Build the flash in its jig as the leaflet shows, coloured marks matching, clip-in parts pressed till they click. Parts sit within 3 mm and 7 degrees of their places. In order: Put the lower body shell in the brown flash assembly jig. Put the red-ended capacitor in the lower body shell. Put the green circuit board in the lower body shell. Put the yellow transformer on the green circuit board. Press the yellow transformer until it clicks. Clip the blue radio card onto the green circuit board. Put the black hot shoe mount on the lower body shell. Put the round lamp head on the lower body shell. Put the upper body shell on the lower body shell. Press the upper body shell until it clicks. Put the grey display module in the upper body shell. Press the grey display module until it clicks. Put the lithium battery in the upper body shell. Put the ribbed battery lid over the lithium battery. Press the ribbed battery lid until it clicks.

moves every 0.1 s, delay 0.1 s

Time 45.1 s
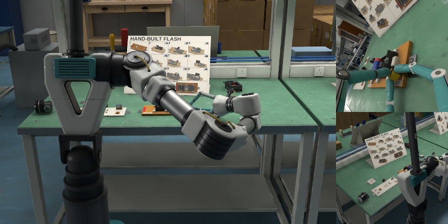C521 R524638637429528564520596481015t500489698i514504699m485504699e534616510

Rt500496500i502502500m498502500
Rt500496501i501503500m499503500
Rt500496502i500503501
R499497499i500503501m500503501e503497501
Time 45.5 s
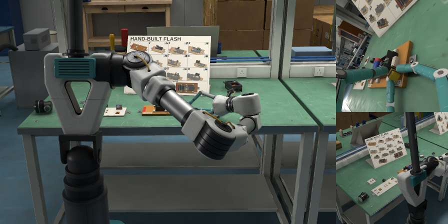C521 R524638637428528564520596481022t500484699i516507699m483507699e534616510

R501492497501499497500t500498501e506486498
R503486496501497491500t500499500i500501500e512474497
R502481497502491474500t500499500
R500480499503484457500
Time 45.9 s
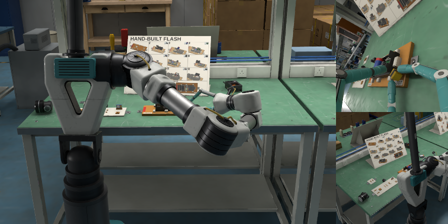C521 R525635636429534562530594483025t500482700i516509700m483509700e537609509

R496481502503476445500
R494484503502471442500e534462522
R493486506499465444500e543464536
R492488507496461447500e547466547
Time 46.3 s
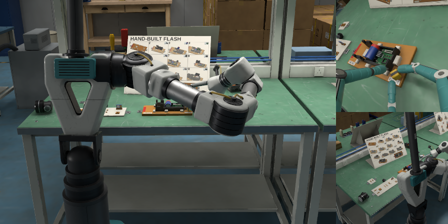C521 R525633636447571546582557506025t500481700i516509700m483509700e547596516

R491489509492457450500e553464564
R489491509489454454500e553467579
R489491510486455460500e549471588
R489492508484458467500e540476590
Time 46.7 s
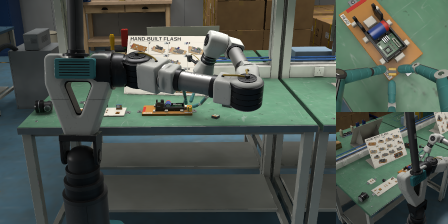C521 R524631637481597516584508553025t500481700i516509700m483509700e563585540

R491494507485466475500
R492496506487474482500
R495497503492485490500
hold
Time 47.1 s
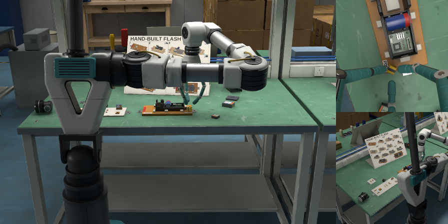C521 R523631638499600501567500574025t500481700i516509700m483509700e570579564

R498498499499498499500
hold
hold
hold
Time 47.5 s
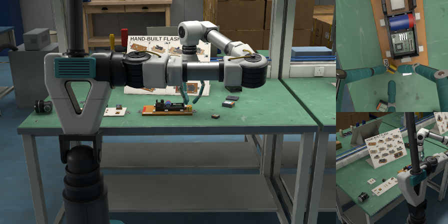C521 R523630638500600500566501575025t500481700i516509700m483509700e570579566

hold
R499503499t500498500i501501500m499501500
R500508499
R500513498i501501500
R500514499
R499513499
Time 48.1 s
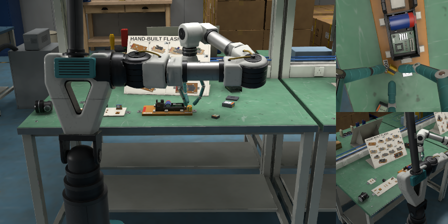C521 R523634638499600500566501575028t500479700i517510700m482510700e570579564

R499510499
hold
hold
hold
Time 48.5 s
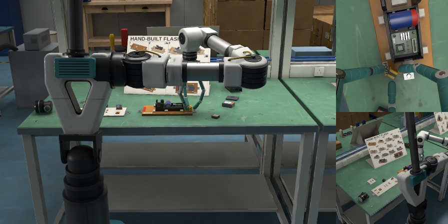C521 R523637637500600500566501575028t500479700i517510700m482510700e570580563

hold
Rt500506500i495497500m506497500
Rt500511500i491494500m510494500
Rt500504499i495497498m506497498
Rt500507497i489494495m511494495
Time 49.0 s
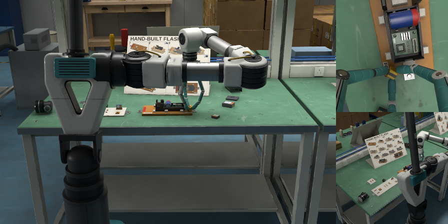C521 R523637637499600500566501575016t500486699i513507699m487507700e570580563

R499499500t500511495i483491492m516491492
Rt500512496m516491494
R499493500m516492494
R498483499t500510497
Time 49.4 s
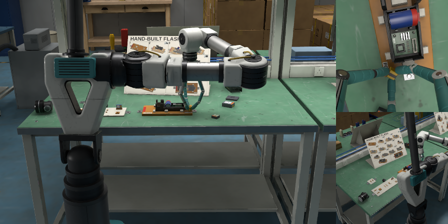C521 R523637638499600500566501575013t500488698i512506698m488506699e570580564

R497469500500493499500i483492494
R494455502500479499500
R488451507500466499500
R479458513500458500500
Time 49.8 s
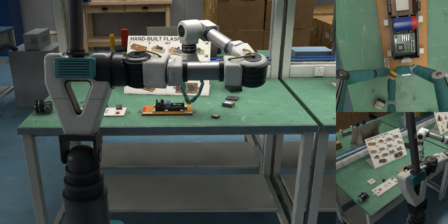C521 R522625638500600500551500586013t500488698i512506699m488506699e570578569

R473477515499458500500
R473499516499463500500
R479515512500472500500
R487522507500483500500
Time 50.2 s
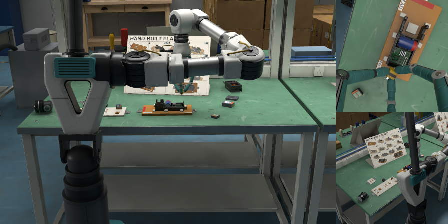C521 R514621643500600499510500600013t500488698i512506699m488506699e570576582

R494520502500491500500
hold
hold
hold
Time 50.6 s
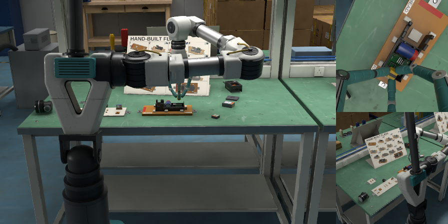C521 R512627644500600499502501600013t500488698i512506699m488506699e570577582

hold
R498503499501501500500
R497507498502501499500t500509497i483493494m517493494
R497511497
